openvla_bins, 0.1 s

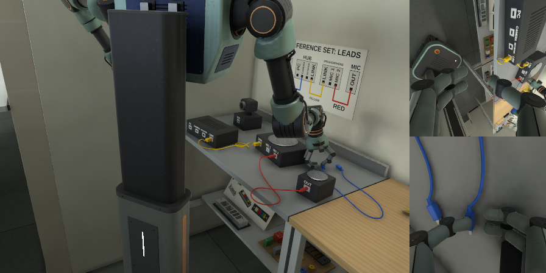R 482 123 1280, 27 89 37, -96 24 13, 14, tips 0 -16 128, 12 15 131, -12 15 130. L -245 -131 1402, 54 82 20, 83 -56 4, 30, tips 0 24 146, 12 -23 147, -12 -23 147. Base. Camera 608, 3 -92 -39

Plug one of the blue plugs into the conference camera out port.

129 128 128 128 128 128 31 128 128 128 128 128 128 128 128 128 128 128 128 128 128 128 61 128 128 128 128 128 128 128 128 128 128 128 128
